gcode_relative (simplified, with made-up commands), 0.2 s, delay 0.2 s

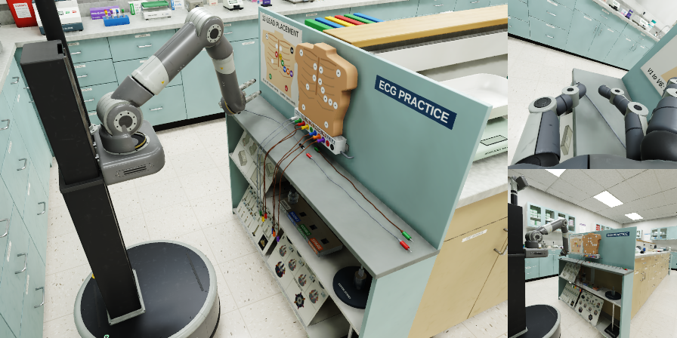R 608 433 847, 33 88 -33, 90 -20 38, 21, tips 0 -23 176, 30 125 157, 0 21 179, -30 125 157. Base. Camera 4 -1159 1580, 33 76 -56, 91 -42 -2

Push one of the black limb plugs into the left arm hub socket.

G91 G1 X-0.5 Y-0.5 Z-10.5 A-3.3 B-0.5 C6.9 S21.1
